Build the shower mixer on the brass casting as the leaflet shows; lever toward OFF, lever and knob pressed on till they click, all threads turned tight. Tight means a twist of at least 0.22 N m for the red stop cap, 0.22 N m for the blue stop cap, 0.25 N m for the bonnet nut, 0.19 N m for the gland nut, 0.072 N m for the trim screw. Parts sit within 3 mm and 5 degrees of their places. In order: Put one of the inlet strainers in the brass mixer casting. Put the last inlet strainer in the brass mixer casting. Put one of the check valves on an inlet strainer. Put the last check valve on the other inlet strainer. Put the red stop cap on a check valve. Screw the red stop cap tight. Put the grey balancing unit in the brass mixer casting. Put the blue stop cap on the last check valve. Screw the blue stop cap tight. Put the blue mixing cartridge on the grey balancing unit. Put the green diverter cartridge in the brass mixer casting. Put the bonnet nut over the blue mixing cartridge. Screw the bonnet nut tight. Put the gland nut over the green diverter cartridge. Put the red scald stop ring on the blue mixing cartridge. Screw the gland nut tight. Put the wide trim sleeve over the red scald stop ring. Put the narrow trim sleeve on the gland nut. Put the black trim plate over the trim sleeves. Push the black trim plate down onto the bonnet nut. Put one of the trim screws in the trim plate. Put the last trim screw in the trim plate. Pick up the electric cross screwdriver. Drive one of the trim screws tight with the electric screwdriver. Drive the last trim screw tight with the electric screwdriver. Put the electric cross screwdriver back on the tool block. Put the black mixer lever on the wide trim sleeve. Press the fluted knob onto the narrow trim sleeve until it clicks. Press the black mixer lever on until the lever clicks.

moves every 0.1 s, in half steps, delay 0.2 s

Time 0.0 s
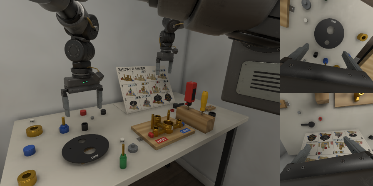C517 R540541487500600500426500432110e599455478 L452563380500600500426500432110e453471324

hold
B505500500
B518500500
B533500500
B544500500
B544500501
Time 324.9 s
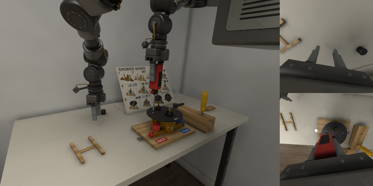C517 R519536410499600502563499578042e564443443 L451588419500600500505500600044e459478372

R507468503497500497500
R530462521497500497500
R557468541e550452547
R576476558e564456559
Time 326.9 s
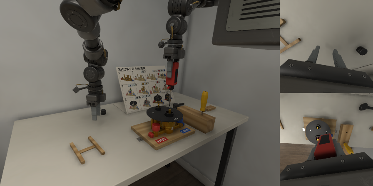C517 R540535426500600500563500578042e581438460 L451588419500600500505499600044e459478372

R500504500
hold
hold
hold
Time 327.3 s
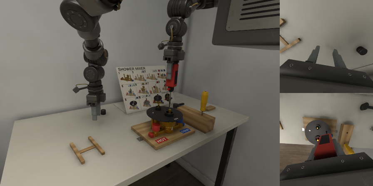C517 R540536426500600500562500578042e581439460 L451588419500600500505500600044e459478372

R500502500
R500504500
R500508500
hold
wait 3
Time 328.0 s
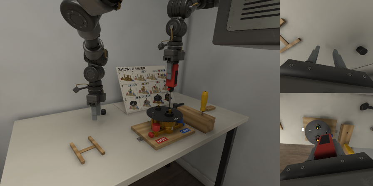C517 R540536425501600500562499578042e581439460 L451588419500600501505499600044e459478372

hold
hold
hold
hold
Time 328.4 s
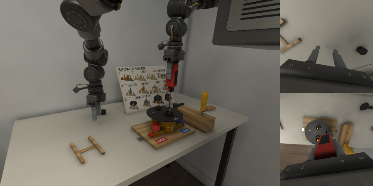C517 R540537426501600500562499578042e581439460 L451588419500600501505499600044e459478372

hold
hold
hold
hold
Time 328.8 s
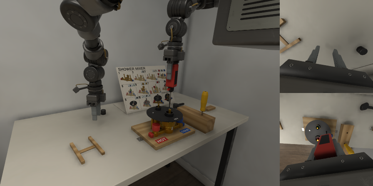C517 R540537426501600500562499578042e581439460 L451588419500600501505499600044e459478372

hold
R502508501
hold
hold
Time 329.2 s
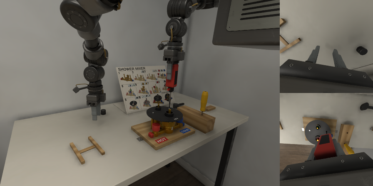C517 R540537426501600500562499578042e581439460 L451588419500600501505499600044e459478372

hold
R500506500
hold
R500508500
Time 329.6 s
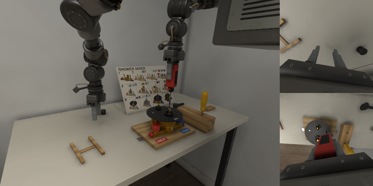C517 R540537426500600500562500578042e581440460 L451588419500600501505499600044e459478372

hold
hold
hold
hold
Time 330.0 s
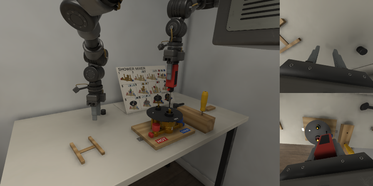C517 R540537426501600500562499578042e581440460 L451588419500600501505499600044e459478372

hold
hold
hold
hold
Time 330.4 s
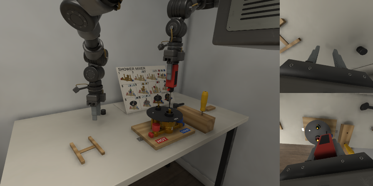C517 R540537426501600500562499578042e581440460 L451588419500600501505499600044e459478372

hold
R500508500
hold
hold
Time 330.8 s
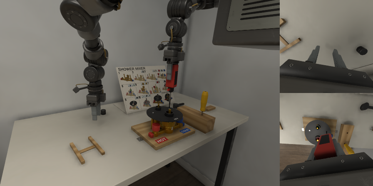C517 R540537426501600500562499578042e581440460 L451588419500600501505499600044e459478372

hold
R502506501
R502508501
hold
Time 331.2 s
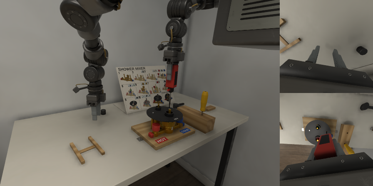C517 R540537425501600501562499578042e581440460 L451588419500600501505499600044e459478372

hold
hold
hold
hold
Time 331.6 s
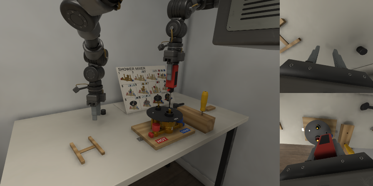C517 R540537425500600500562499578042e581440460 L451588419500600501505499600044e459478372

hold
hold
hold
R500508500
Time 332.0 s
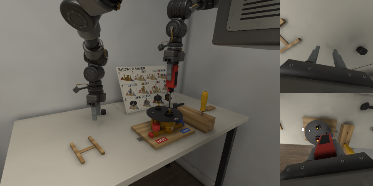C517 R540538425500600500562499578042e581440460 L451588419500600501505499600044e459478372

hold
hold
hold
hold
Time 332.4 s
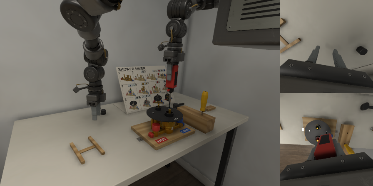C517 R540538425501600501562499578042e580440460 L451588419500600501505499600044e459478372

hold
hold
hold
hold
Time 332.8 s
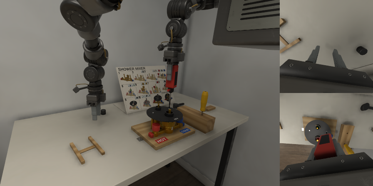C517 R540538426500600500561500579042e581440460 L451588419500600501505499600044e459478372

R500508500500504500500
hold
hold
hold
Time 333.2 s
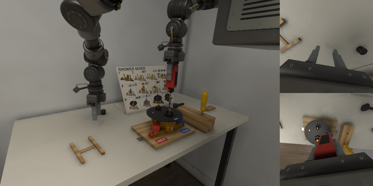C517 R540538426500600500561500579042e581440460 L451588419500600501505499600044e459478372

R502502501499502502500
R502496501
R502492501499500502500
R498490499500498500500
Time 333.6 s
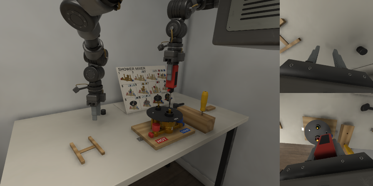C517 R540538426500600500561500579042e581440460 L451588419500600501505499600044e459478372

R498488499500498500500
hold
R503496499
hold
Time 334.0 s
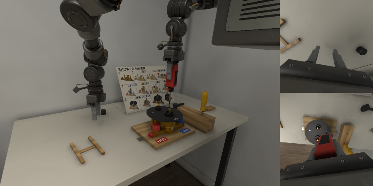C517 R540536426500600500560500580042e581439460 L451588419500600500505500600044e459478372

hold
hold
R503482499
R510466502500502500500
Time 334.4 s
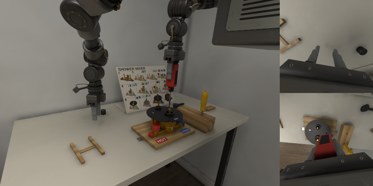C517 R540536426500600500560500580042e581439460 L451588419500600500505500600044e459478372

R536466522500512500500
R567482541500520500500
R591500553500526500500
R595508557500526500500
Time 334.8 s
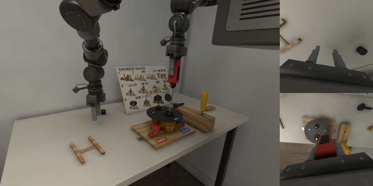C517 R544532428500600500564500577042e585436462 L451588419500600501505499600044e459478372

R595514559498528499500e594508546
R589518552500526500500e593510541
R574528542500522500500e575518529
R555536529500516500500
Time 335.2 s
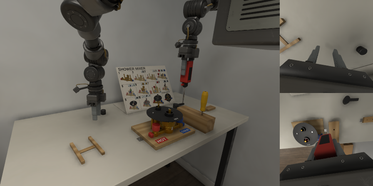C517 R563534440499600499577501564042e603437473 L451588419500600500505500600044e459478372

R530534517
R510526506
R496514498501500498500
hold
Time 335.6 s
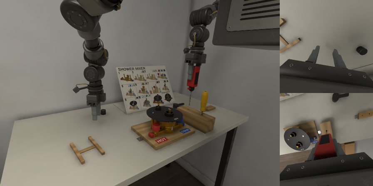C517 R572541445499600499583501556042e615442478 L451588419500600500505500600044e459478372

hold
hold
hold
R502502501
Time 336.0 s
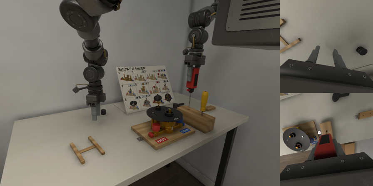C517 R571542445500600500583500556042e614443478 L451588419500600501505499600044e459478372

R502510501
R500530500
R500546500
R500556500
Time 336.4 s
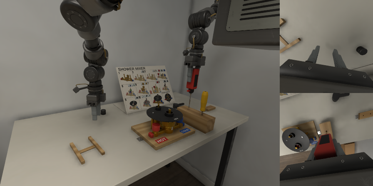C517 R572544445500600500583500556042e614444478 L451588419500600500505500600044e459478372

R502558501
R501558498
R501552498
R500534500
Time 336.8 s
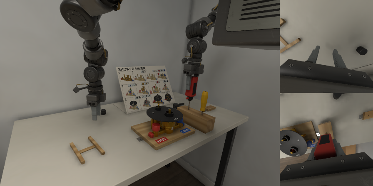C517 R572555445500600500583500556042e613453478 L451588419500600500505500600044e459478372

R500512500
hold
hold
R500500500500500500516
hold
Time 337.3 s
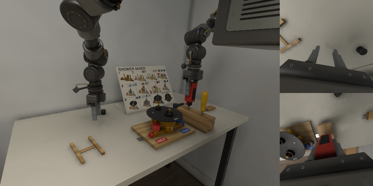C517 R572561445500600500583500556042e612460478 L451588419500600501505499600044e459478372

hold
hold
R502496501
R502478501
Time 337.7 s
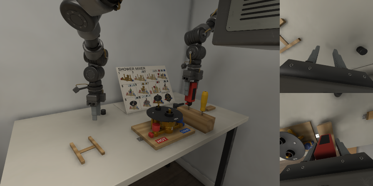C517 R572561445500600500583500556058e612460478 L451588419500600501505499600044e459478372

R500454500e501458503
R498420499e506428502
R500396500500498500500
R500390515500486500500
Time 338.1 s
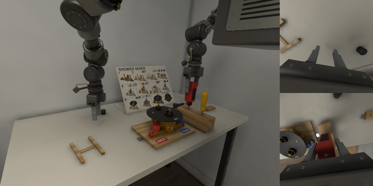C517 R572555445500600500583500556058e613456478 L451588419500600500505500600044e459478372

R499404534500468500500
R496460566500444500500
R494518588500424500500
R493566595498418499500e512534507
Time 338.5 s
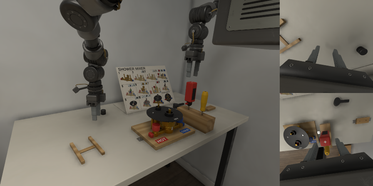C517 R571535450500600500574500567058e617440478 L451588419500600501505499600044e459478372

R492582592500420500500
R492588586502424501500
R494590582502426501500
R493592579502428501500
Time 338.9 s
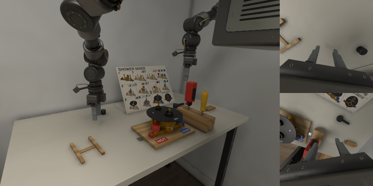C517 R570545466500600499535501594058e620443479 L451588419500600500505500600044e459478372

R494596578502430501500e476572496
R493600575502434501500e480584492
R494602567502440501500e475590487
R496602552502454501500e473592482
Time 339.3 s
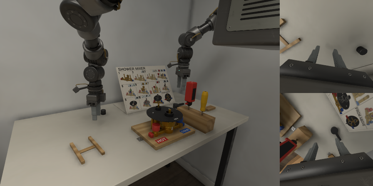C517 R569563482501600499485501599058e616455479 L451588419500600501505499600044e459478372

R499592534502468501500e476582479
R499572517e482564482
R500546504502494501500
R500522500
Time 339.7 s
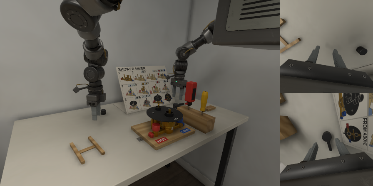C517 R568584493501600499452501588058e611472476 L451588419500600500505499600044e459478372

hold
R500502500500500500500
hold
hold
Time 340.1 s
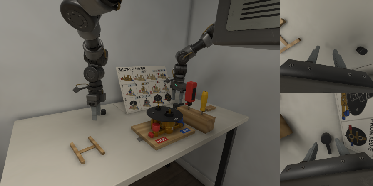C517 R568588493500600500451500587058e610477474 L451588419500600500505499600044e459478372

R499512497
R499524497
R500538496500502500500
R500542500
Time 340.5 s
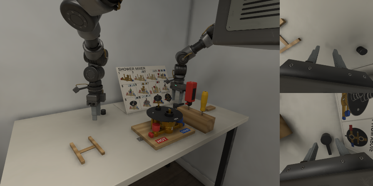C517 R568590493500600500451501587058e609478474 L451588419500600500505499600044e459478372

R500536500
R500524500
hold
hold
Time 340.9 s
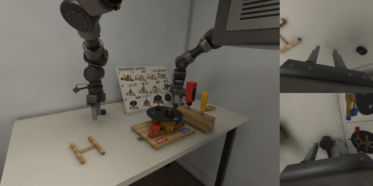C517 R568597493500600500452501588058e607484471 L451588419500600500505500600044e459478372

hold
R500500500500500500473
hold
hold
hold
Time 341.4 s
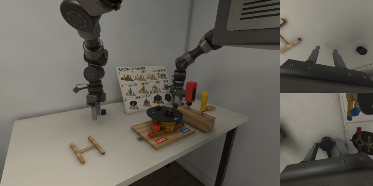C517 R568598493500600500452500588058e606486470 L451588419500600501505499600044e459478372

hold
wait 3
R498480499 L504492506
R494460493502502501500 L507482514500502500500
R476438475501510503500 L510472522500504500500
